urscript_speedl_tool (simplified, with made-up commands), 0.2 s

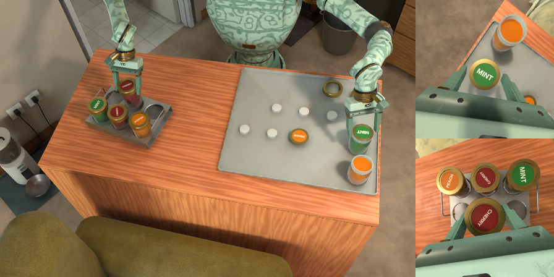R -394 1164 992, -12 91 -41, -96 0 28, 74. L 407 1186 777, 7 91 -41, -99 1 -16, 78. Base. Camera 1297, -7 84 55, 100 9 0

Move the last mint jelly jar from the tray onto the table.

right: speedl(in_tool([-0.004, 0.001, 0.013, 0.00, 0.00, 0.00]), a=5)
right: rq_move(108)
left: speedl(in_tool([-0.008, -0.001, 0.014, 0.00, 0.00, 0.00]), a=5)
left: rq_move(75)
set_base([0.000, 0.000, 0.00])
